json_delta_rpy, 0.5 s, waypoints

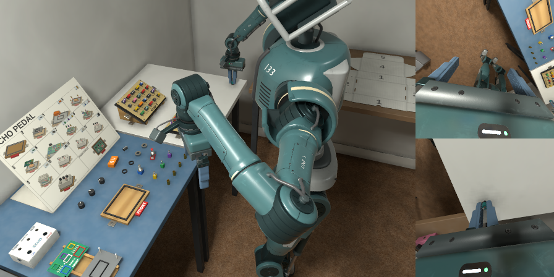R 265 -599 870, 0 0 -100, 97 -24 0, 10. L 292 338 1206, 0 0 -100, 43 -90 0, 110. Base. Camera 166 948 1817, 12 -75 -65, -99 -12 -4

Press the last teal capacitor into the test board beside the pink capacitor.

{"right": {"position": {"x": 40.2, "y": 61.9, "z": 28.8}, "rotation": {"roll": 0.2, "pitch": 0.6, "yaw": -27.9}, "grip": 0.00}, "left": {"position": {"x": 0.1, "y": -0.2, "z": 0.0}}, "base": {"forward": 0.1, "left": 0.0, "turn_left": 0.0}}
